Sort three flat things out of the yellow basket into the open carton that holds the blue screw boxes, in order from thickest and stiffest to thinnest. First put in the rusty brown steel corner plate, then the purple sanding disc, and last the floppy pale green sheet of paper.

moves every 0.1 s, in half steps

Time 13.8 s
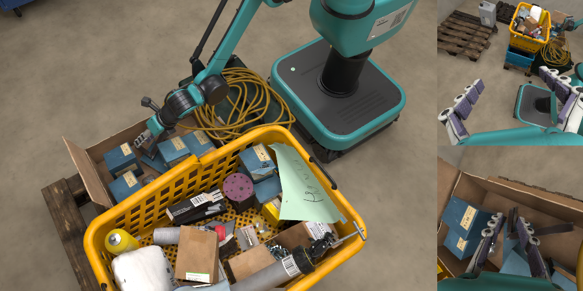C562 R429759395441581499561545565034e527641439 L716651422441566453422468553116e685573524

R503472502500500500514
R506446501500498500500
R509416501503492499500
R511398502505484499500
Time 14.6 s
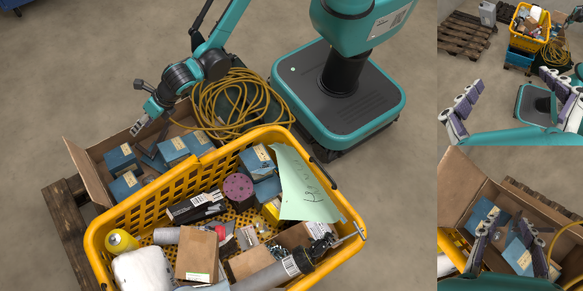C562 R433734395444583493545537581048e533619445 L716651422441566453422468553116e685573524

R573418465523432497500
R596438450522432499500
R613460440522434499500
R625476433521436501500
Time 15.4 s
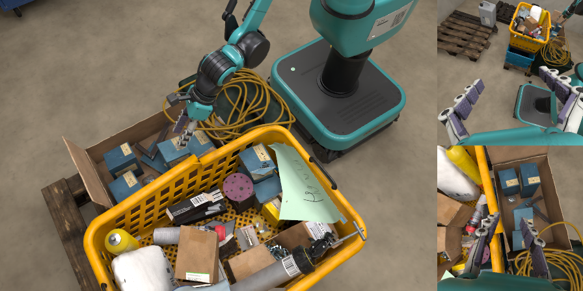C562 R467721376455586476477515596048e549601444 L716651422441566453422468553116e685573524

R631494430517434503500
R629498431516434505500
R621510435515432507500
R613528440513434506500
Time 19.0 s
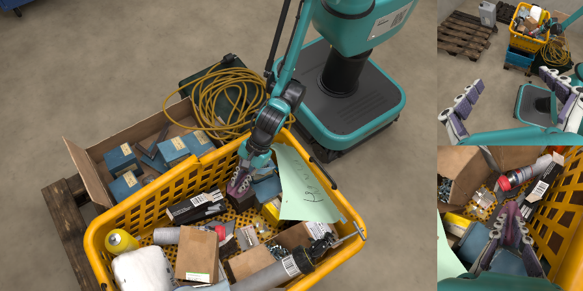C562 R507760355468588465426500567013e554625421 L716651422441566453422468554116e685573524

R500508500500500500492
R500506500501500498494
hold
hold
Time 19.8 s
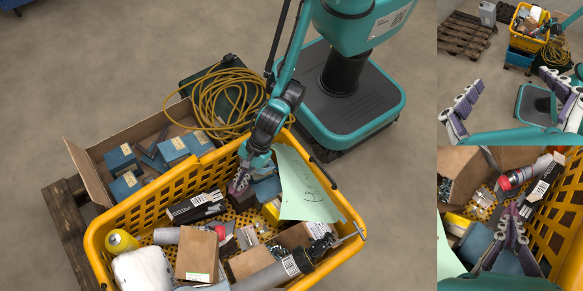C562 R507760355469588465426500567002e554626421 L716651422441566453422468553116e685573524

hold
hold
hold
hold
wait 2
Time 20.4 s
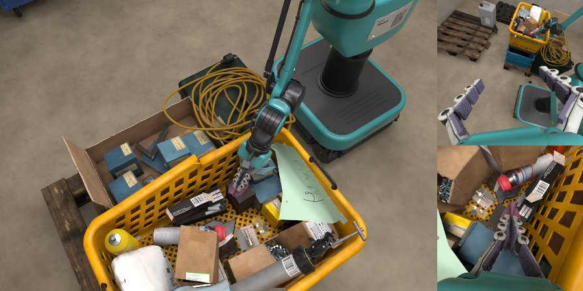C562 R507760355469588465425500567002e554626421 L716651422441566453422468553116e685573524

hold
hold
hold
hold
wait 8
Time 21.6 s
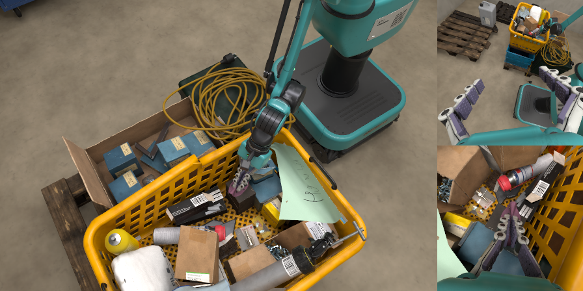C562 R507760355469588465426500567002e554626421 L716651422441566453422468553116e685573524

hold
hold
hold
hold
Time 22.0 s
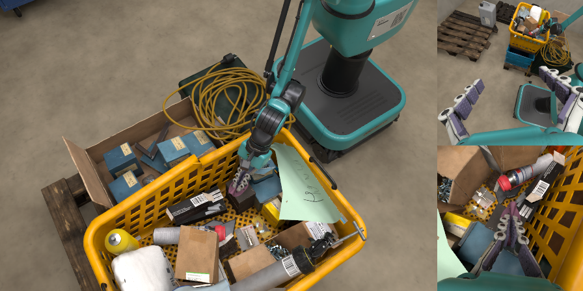C562 R507760355469588465426500567002e554626421 L716651422441566453422468553116e685573524

hold
hold
hold
hold
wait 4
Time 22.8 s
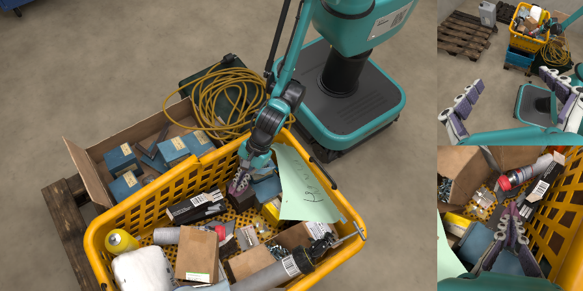C562 R507760355469588465426500567002e554626421 L716651422441566453422468553116e685573524

hold
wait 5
R496486500
R492466498
R490438497500502500500
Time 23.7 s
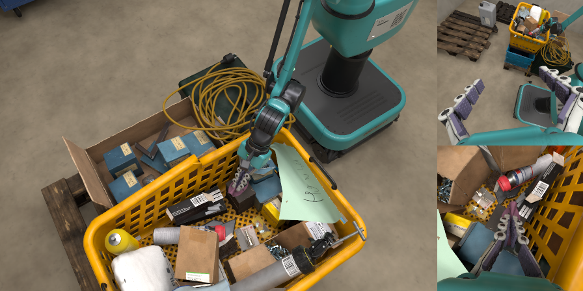C562 R507759355469588465426500567002e554624421 L716651422441566453422468553116e685573524

R490416497499504502500
R490396497498506503500
R487382494498506503500
R480370498498508503500
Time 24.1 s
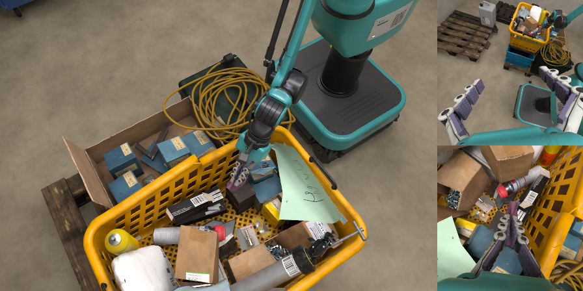C562 R505744354467588466427500569002e557613426 L716651422441566453422468553116e685573524

R470366503497510505500
R450374521495512504500
R427394540494514506500
R403424560494514506500
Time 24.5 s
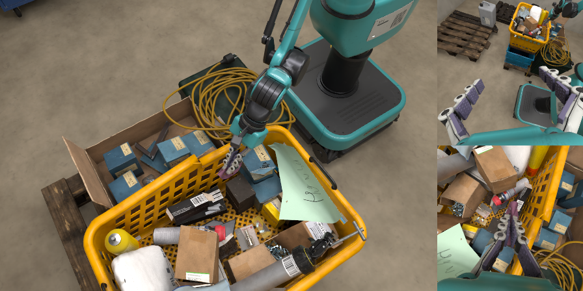C562 R498724356464587467432499573002e560600436 L716651422441566453422468554116e685573524

R390454574495512504500
R383476581497512505500
R381488585497512505500
R382494587497512505500
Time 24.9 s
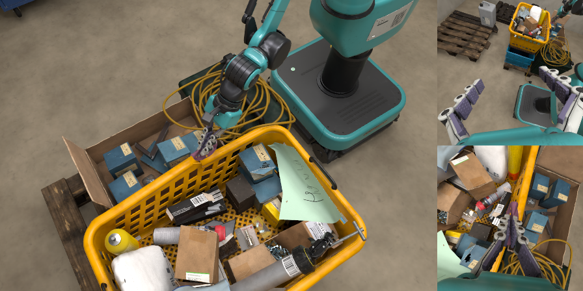C562 R480719368459585467437499577002e555598443 L716651422441566453422468554116e685573524

R382496587497512505500
R382496587497512505500
R382496587497510505500
R383498588498510503500
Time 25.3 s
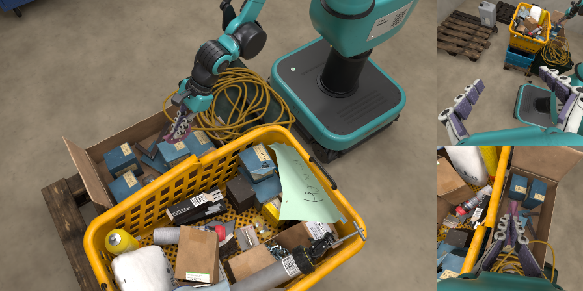C562 R461719381456584469442500581002e547600449 L716651422441566453422468554116e685573524

R383506588498510503500
R393526585498512503500
R405550580497510505500
R432584566498508503500
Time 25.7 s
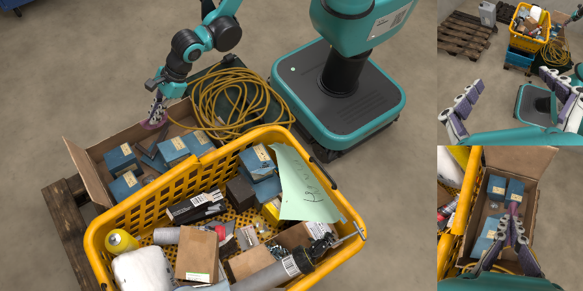C562 R443723395453583470446500584002e537605454 L716651422441566453422468554116e685573524

R460608551
R484618535
R499616525
R506604520
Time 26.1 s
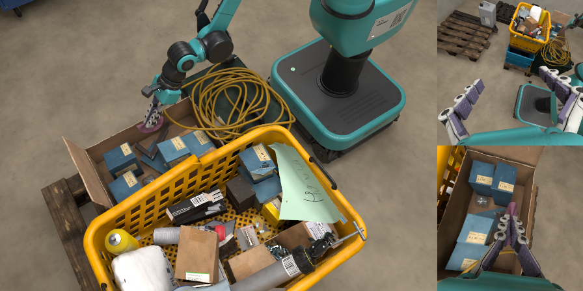C562 R437741401451582470448500585002e528618453 L716651422441566453422468553116e685573524

R511590516
R512574512
R512560507
R509538505
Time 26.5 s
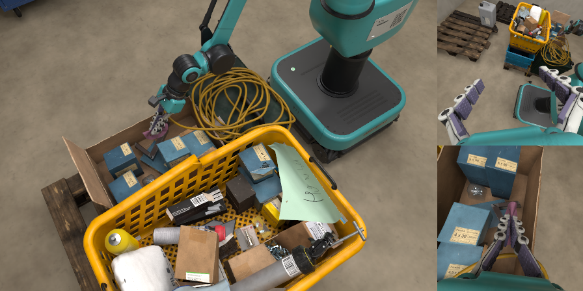C562 R439755403451582470448500585002e524629451 L716651422441566453422468553116e685573524

hold
hold
hold
hold
R499496502500500500540
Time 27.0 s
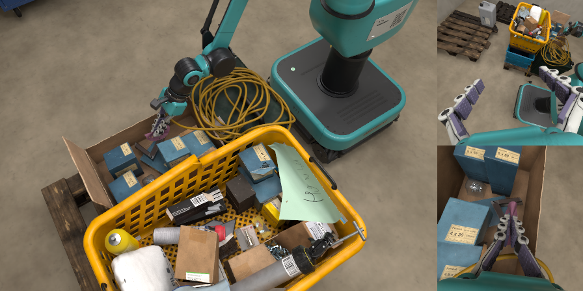C562 R439758404451582471448500585002e523631451 L716651422441566453422468553116e685573524

R499496502500500500540
R499496502500500500540
R501496503500500500540
R502496501500500500524
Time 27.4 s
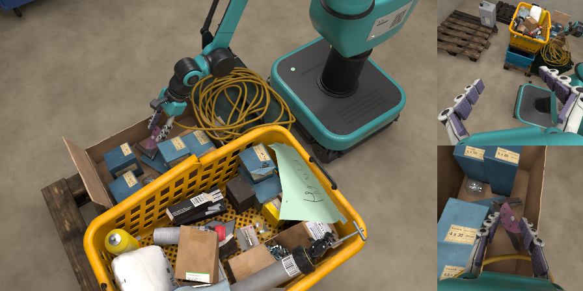C562 R439758404451582471448499585046e523631451 L716651422441566453422468553116e685573524

hold
hold
hold
hold
R502474501500500500503
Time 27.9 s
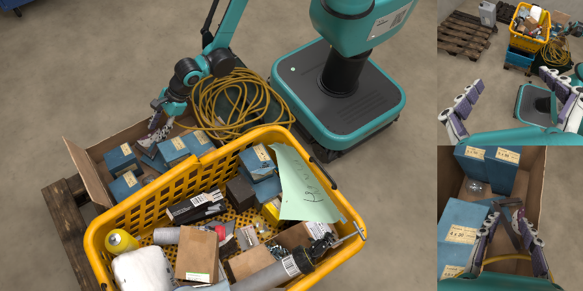C562 R439758404451582471448499585046e523631450 L716651422441566453422468553116e685573524

R503450502
R508422502500496500500
R511402502500492500500
R513384501501480498500
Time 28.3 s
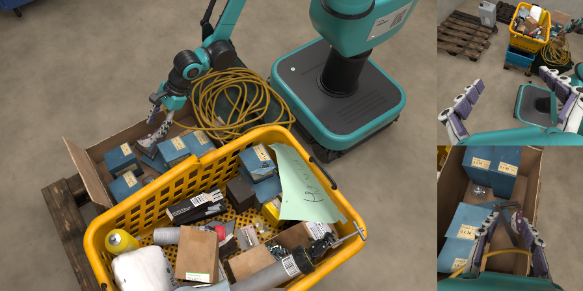C562 R440748403452582470447499585049e526622452 L716651422441566453422468553116e685573524

R518374497504470498500
R539376486507458497500
R564390471508452495500
R591418457508452495500
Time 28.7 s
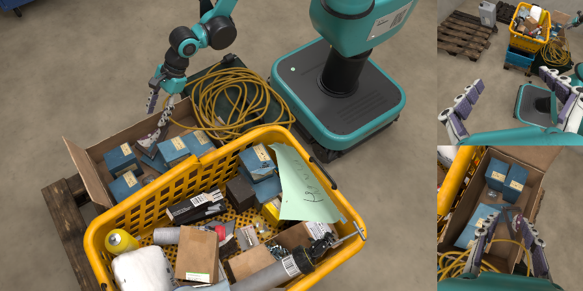C562 R444731402459584465434498575049e534607457 L716651422441566453422468553116e685573524

R610446445505454496500
R620470437504458498500
R624484435504458498500
R626490434504460498500
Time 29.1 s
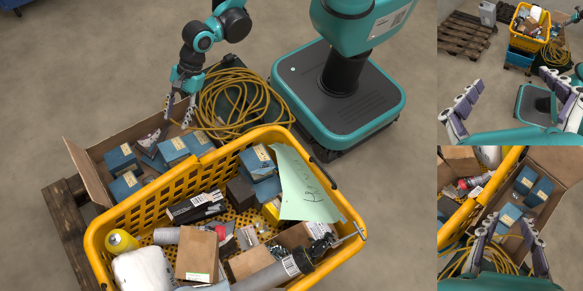C562 R464722392471586459415497553049e542599456 L716651422441566453422468553116e685573524

R626492434505458496500
R628494435505458496500
R626492434504458498500
R628494435502458497500
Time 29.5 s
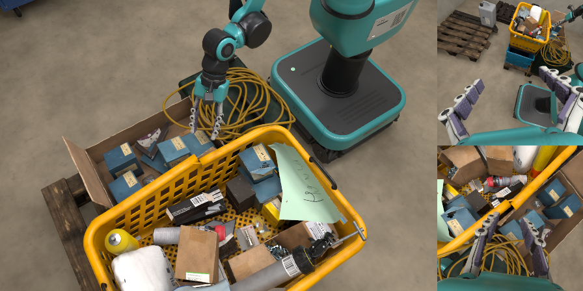C562 R485722381482588456405497532049e549595452 L716651422441566453422468553116e685573524

R626494434502458497500
R626494434502458497500
R626492434502458497500
R626492434501458498500
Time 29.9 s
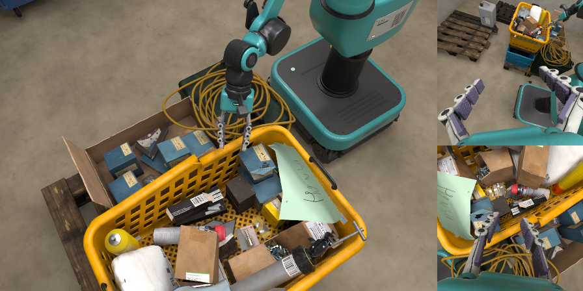C562 R505721370494589455400498509049e556594447 L716651422441566453422468553116e685573524

R627494437499458497500
R627496437499456497500
R625500436499456497500
R623516436499454497500
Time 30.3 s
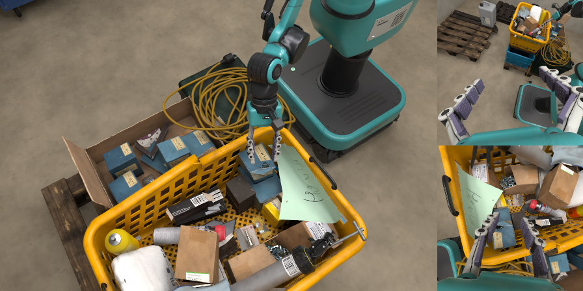C562 R526721359505589455401498485049e562594442 L716651422441566453422468553116e685573524

R615538441499456497500
R598566450499466497500
R579590462
R554600472
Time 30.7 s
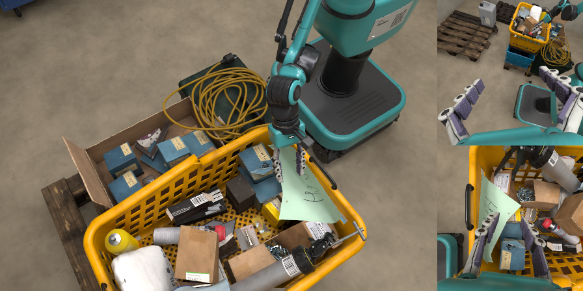C562 R541728351515589457406499466049e564601433 L716651422441566453422468553116e685573524

R535598484
R521586492
R514570497
R508544498
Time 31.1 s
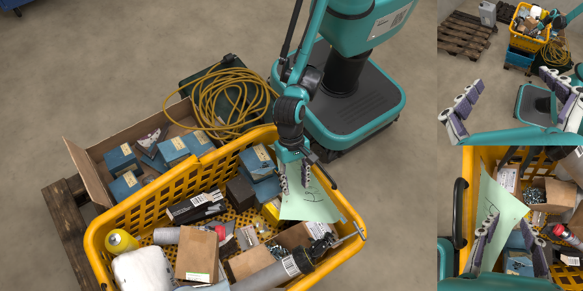C562 R547745348516589457406499465049e563612424 L716651422441566453422468553116e685573524

hold
hold
hold
R501496503
hold
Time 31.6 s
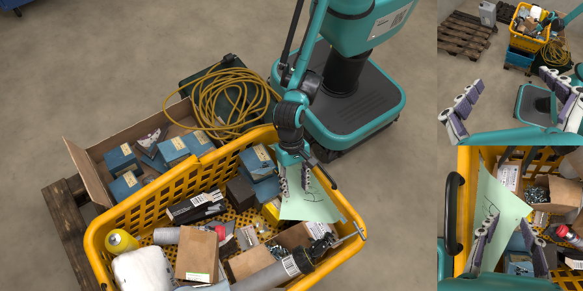C562 R548749348516589457406500465049e562615422 L716651422441566453422468553116e685573524

R501506503
R504526505
R504542505
R505548503
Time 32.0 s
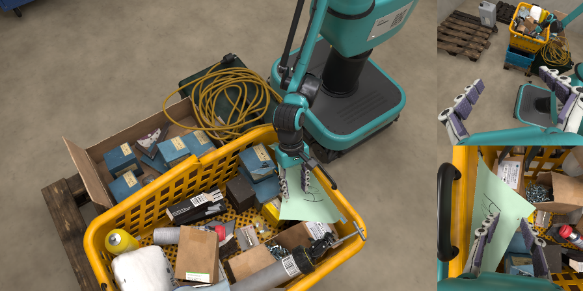C562 R549753348516589457406500465049e562618421 L716651422441566453422468553116e685573524

R503544502
R502536504503502499500
R501526503
hold
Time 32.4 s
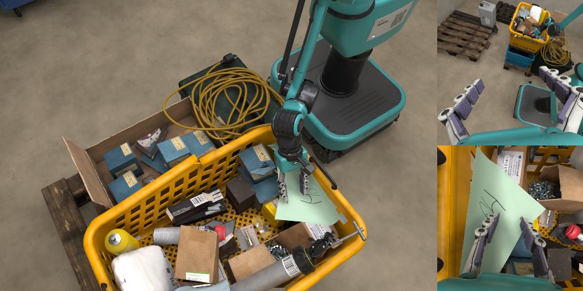C562 R549760348516589458406500466050e560624418 L716651422441566453422468553116e685573524

R501504503500500500500
hold
hold
hold
R502502501500500500490
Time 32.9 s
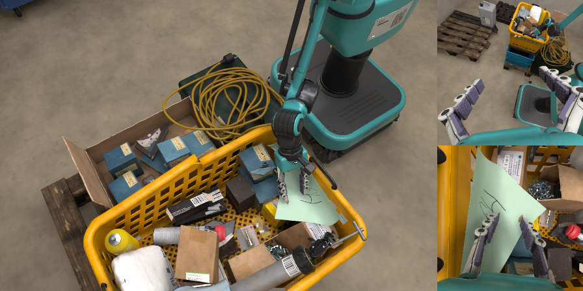C562 R549760348516589457406500466050e560624418 L716651422441566453422468553116e685573524

R502502501500500500490
R502502501500500500490
R500504500500498500490
R500504500500498500490
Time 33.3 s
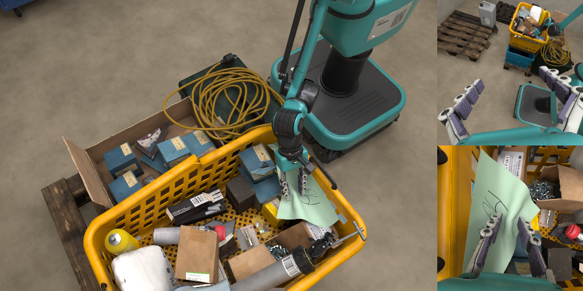C562 R549760348516589457406500466037e560624418 L716651422441566453422468554116e685573524

R500504500500500500490
R500504500502500501490
R500504500502500501490
R500504500500500500490
